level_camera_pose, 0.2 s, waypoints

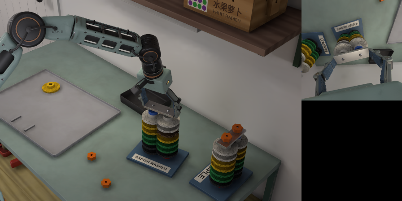R 38 893 1167, 15 96 24, -86 1 51, 115. Base. Camera 1116, 0 59 80, 100 0 0
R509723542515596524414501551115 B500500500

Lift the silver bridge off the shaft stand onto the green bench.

R509716540515596524414501550106
